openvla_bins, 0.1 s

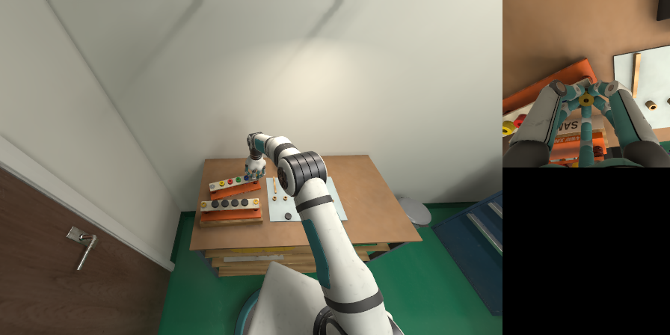R 23 42 1009, 0 65 76, 44 68 -58, 20, tips 0 -18 146, 18 -6 146, 11 14 146, -10 15 146, -17 -5 146. Base. Camera 1738, 0 -65 -76

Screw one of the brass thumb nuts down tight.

128 128 128 128 128 128 8 128 128 128 129 128 129 129 129 128 127 129 129 128 127 129 128 128 128
